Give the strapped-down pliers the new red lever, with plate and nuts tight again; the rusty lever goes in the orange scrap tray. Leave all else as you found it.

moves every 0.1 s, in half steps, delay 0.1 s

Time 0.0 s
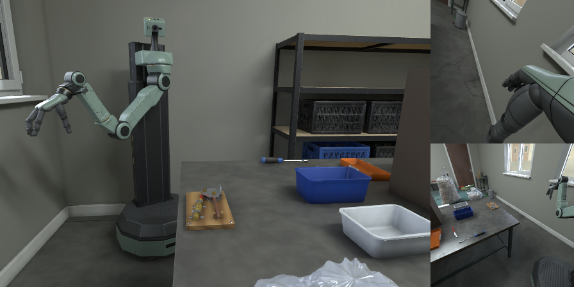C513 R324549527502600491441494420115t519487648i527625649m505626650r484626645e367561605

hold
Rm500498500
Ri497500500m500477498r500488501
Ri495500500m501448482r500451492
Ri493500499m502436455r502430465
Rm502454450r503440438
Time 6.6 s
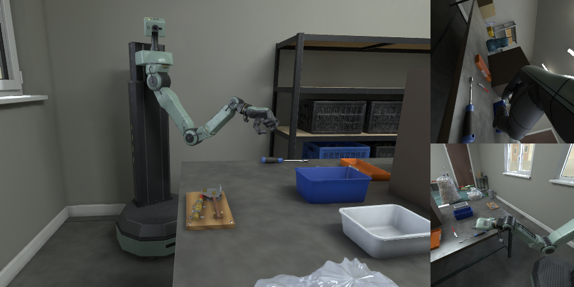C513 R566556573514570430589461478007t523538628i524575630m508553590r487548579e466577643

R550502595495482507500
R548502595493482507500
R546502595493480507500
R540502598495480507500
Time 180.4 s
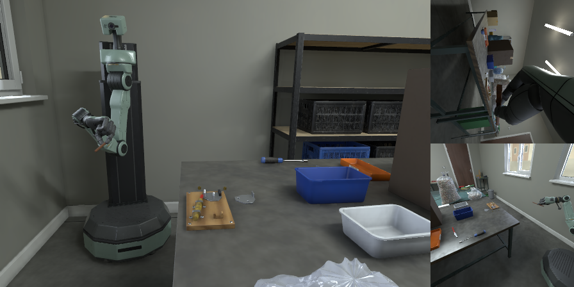C513 R375562537525554420592460501000t520544648i522567650m508554576r487552568e349596642

hold
hold
hold
B500500500
B501500503
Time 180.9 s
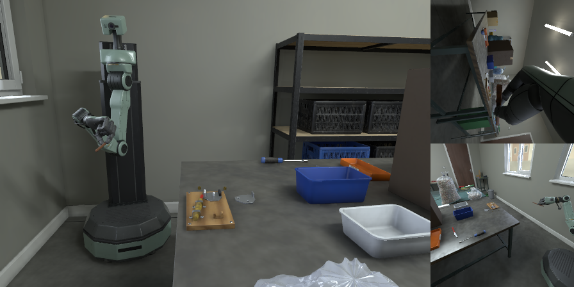C513 R375562537525554420592460502000t520544648i522567650m508554577r487552568e349596642

B503500507
B505500514
B506500520
R502500500t500509498i501492497 B508500526
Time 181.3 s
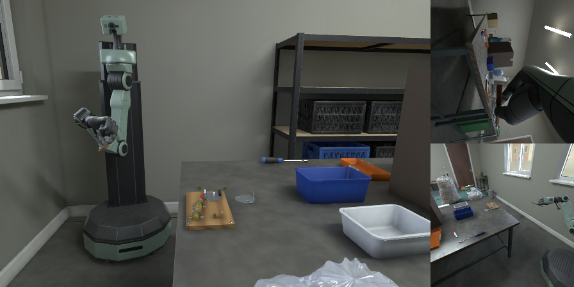C513 R379562537527554420592460504000t520544648i522567650m508554577r487552568e350596641

Rt501510498i502490497m500500499 B510500530
Rt501512497i502489496r500500499 B512500536
Rt501510497i501491497 B513501541
Rt501506498i501493498 B515501545
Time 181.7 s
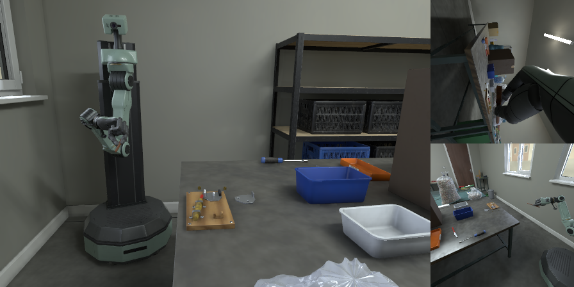C513 R392562536533554423591460511000t520545649i522567650m508554576r487552568e354596637

Rt501508497i501492497 B517501549
R502500500t501507498i501493498 B518501553
B519501558
Rt501508498i501492498 B520501561
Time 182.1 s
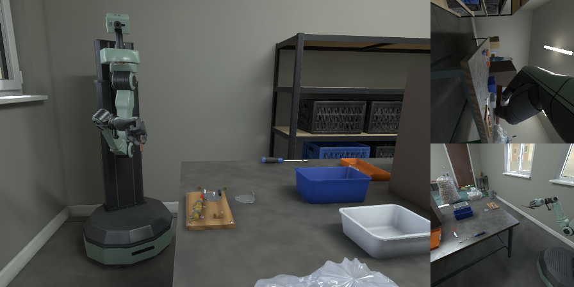C513 R418562537545554429588460526000t520544648i522567650m508554576r487552567e363596632

Rt501510497i502490497 B521502564
Rt501511497i502488496 B522502567
Rt501513496i502487495 B523502568
R500500502t502514495i502486494 B524502569
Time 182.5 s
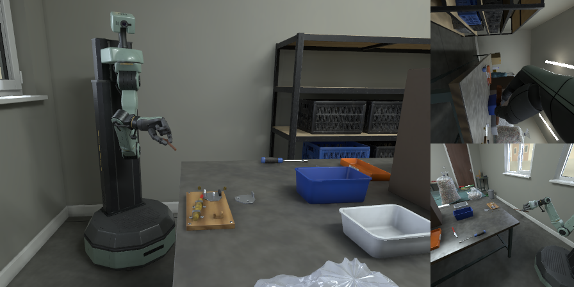C513 R447562545558554439581460542000t519544649i522567650m508554576r487552567e375596628

Rt502515495 B524502570
B524502571
Rt502510497i502490497 B524502571
Rt501506498i501494498 B524502571
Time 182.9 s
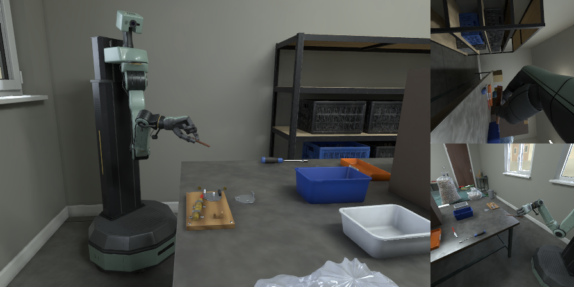C513 R477562559570554453571460558000t519545648i522567650m508554576r487552567e389596625

Rt501508498i501492498 B524502569
Rt501509497i501490497 B524502568
Rt502511496i502488496 B523502566
Rt502513496i502487495 B522502564
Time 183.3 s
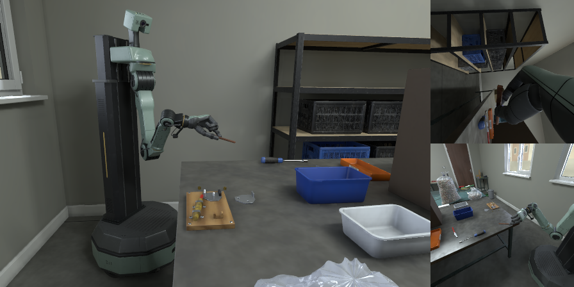C513 R504562580578554469557460572000t519544648i522567650m508554576r487552567e404596625

Rt502514496i503486495 B521502561
Rt502515495i503486494 B521502558
Ri502486495 B520502555
B518502552
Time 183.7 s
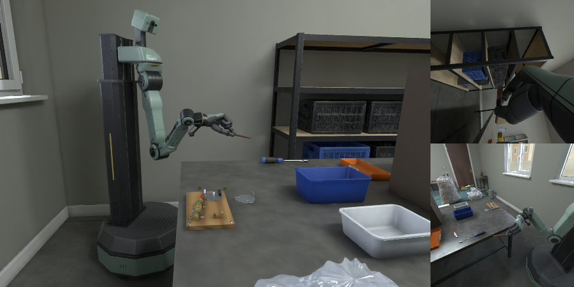C513 R523562603583554484542460582000t520545648i523567650m508554576r487552567e417596628

B517502548
B516502544
Rt502509497i502489496 B514502540
R500500498t501506499i501493498 B512501535
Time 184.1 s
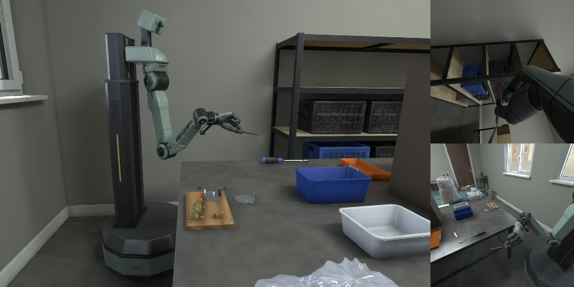C513 R535562623584554497529460587000t519545648i522567650m508554576r487552567e427596633

Rt501507498i501492497 B511501531
Rt502510497i502491497 B510501527
Rt502512496i502489496 B508501522
Rt502513496i502488496 B505501517
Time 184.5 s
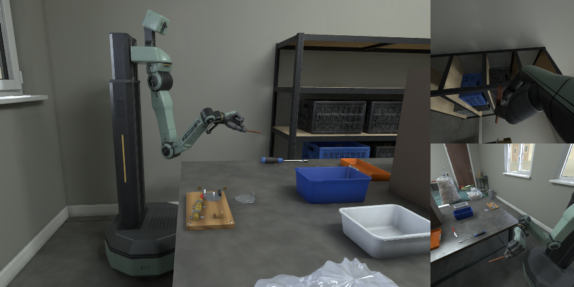C513 R542562636584554504521460589000t520544649i522567650m508554576r487552567e433596636

R500498498t502514495i502486495 B503501512
Rt502515495i502485495 B502501507
hold
hold
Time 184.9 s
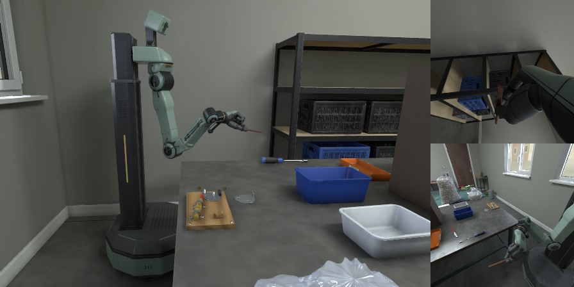C513 R543562640584554507519460590000t520545648i522567650m508554576r487552567e435596637

hold
B501500500
B505500499
B512500497
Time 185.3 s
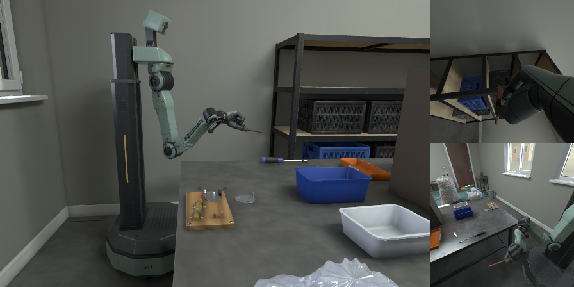C513 R543562640584554507518460590000t519545648i522567650m508554576r487552567e435596637

B521500495
B530500491
B538499487
B544499485
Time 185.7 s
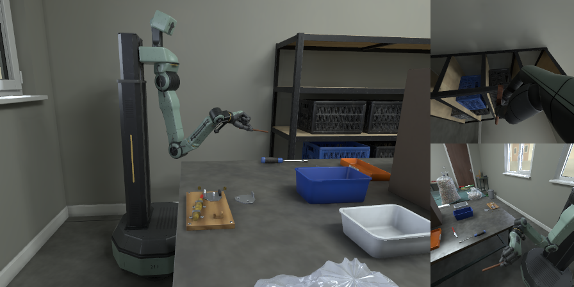C513 R554562641584554507519460590000t519545648i522567650m508554576r487552567e444596638

B550499487
B555499487
B558498486
B559498486
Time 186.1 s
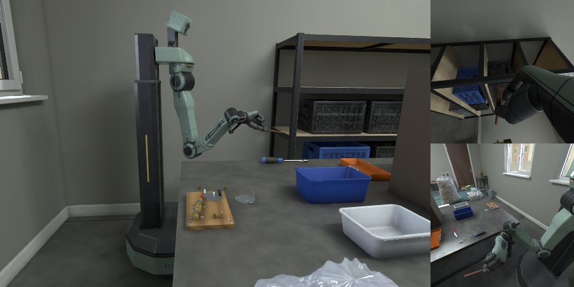C513 R576562638584554504522460589000t519545648i522567650m508554576r487552567e465596639

B560498488
B560498490
B558498491
B554499492
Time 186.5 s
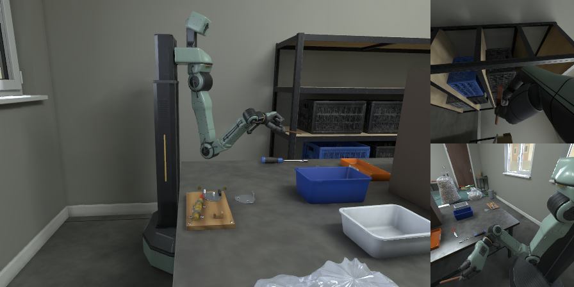C513 R599562633584554501525460588000t519545648i522567650m508554576r487552567e491596638

B549499493
B543499493
B536499495
B529499497
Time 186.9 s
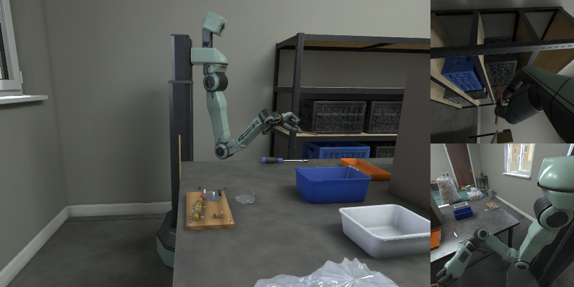C513 R623562629584554498528460587000t519545648i522567650m508554576r487552567e513596638

Rt502510497i502489496 B521499498
Rt501506499i501493498 B511499500
hold
Rt501507498r500500501
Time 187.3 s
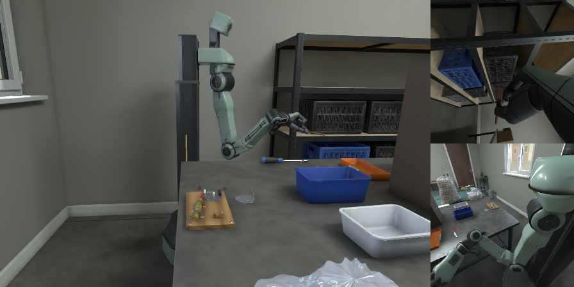C513 R631562628584554498528460587000t519544649i522567650m508554576r487552567e523596637

Rm500500501
hold
hold
hold
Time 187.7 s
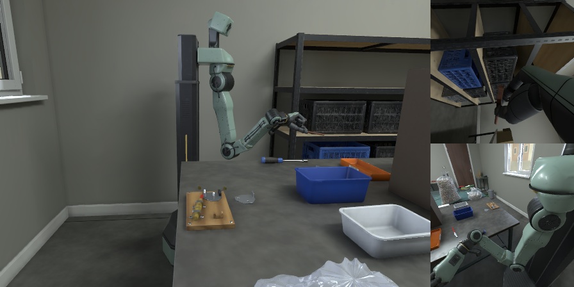C513 R631562629584554498528460587000t519544649i522567651m508554577r487552568e523596637

R501500490500504500500 B500500500
R505500477498508502500
R513502458497512504500
R517502442497518504500
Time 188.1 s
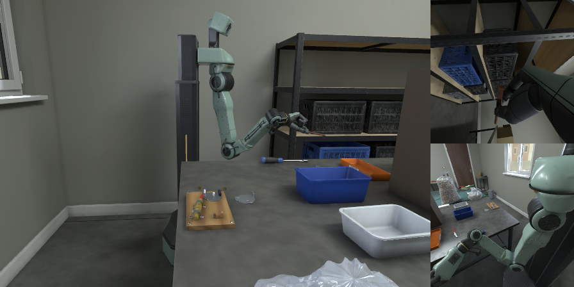C513 R631562625583555494532461586000t519544649i522567651m508554577r487552568e523595637

R523504423495524507500
R527504410493528507500t501508497i501491497
R529504404493532507500i501492497
R528504402493532507500t502509497i502491496m500500499r500500499
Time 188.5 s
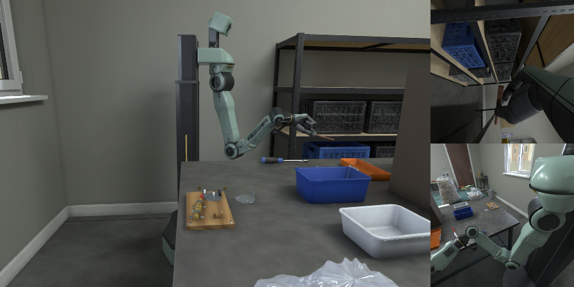C513 R637564606578559477549466580000t519544648i522567651m508554577r487552568e528594632

R528504400493532509500t502511497i502490496
R528504400491532509500t502512496i502488496
R530504402491532507500t502514496i502487496
R530504402491534507500t502515495i502485495
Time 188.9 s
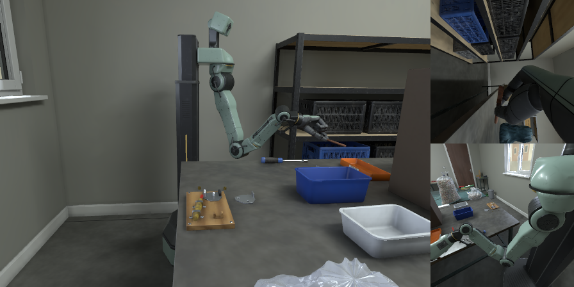C513 R643565583566561457569474568000t520544648i522567650m508554576r487552567e535591625

R530504400493534509500
R530504402493532509500
R532506401491532507500
R532506401491532507500
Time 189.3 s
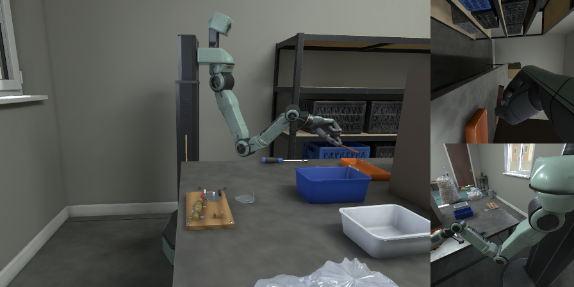C513 R649566560549563439585482550000t520545648i522567650m508554576r487552567e543586619

R530504402491532507500
R531504404491530507500
R528504416493526507500
R522502433495522505500
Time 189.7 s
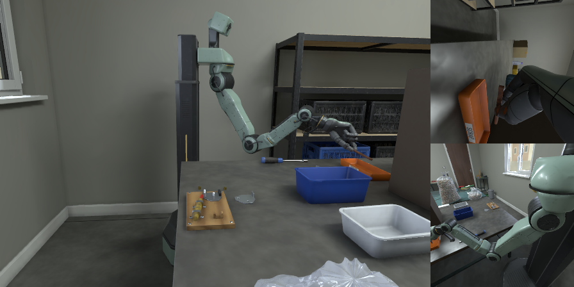C513 R655568538530562427595490530000t520545648i522567650m508554576r487552567e552580612

R515502454494516503500
R509500473496510502500
R505500489498504500500
Rt502512496i502488495m500501500
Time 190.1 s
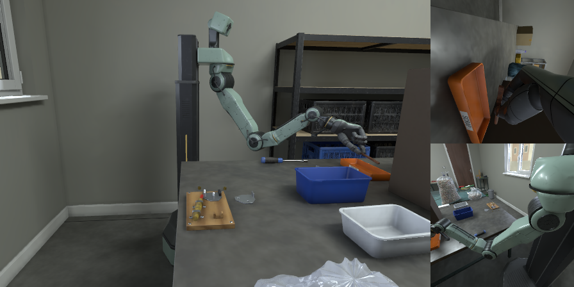C513 R658568528520560423598493520000t520545648i522567650m508554576r487552567e558575609

Rt501508498i501492497
Rt501506498i501494498
R502500500
R503506494m500499501r500500501
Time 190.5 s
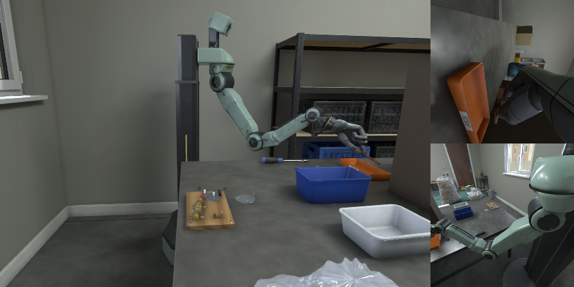C513 R658568528520560423598493520000t520544648i522567650m508554576r487552567e558575609

R505516489
R506528487
R506538487
R506544487
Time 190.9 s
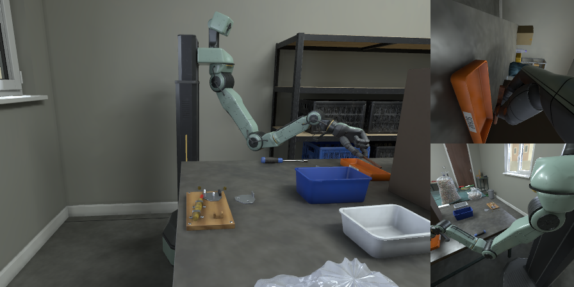C513 R659573526520560423598493520000t520544648i522567650m508553577r487552568e558575608

R505544491
R502540496
R500532500
R500522502
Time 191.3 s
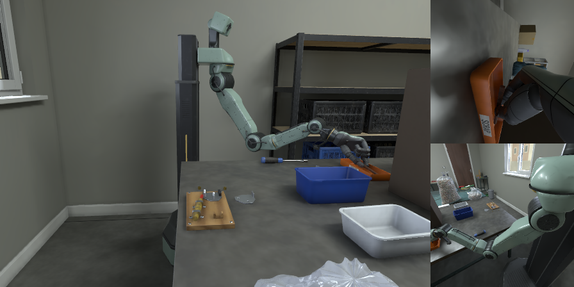C513 R660582524520560423598493520000t520544648i522567650m508553577r487552568e556576609

R500514502
R500508500
R500504500
hold
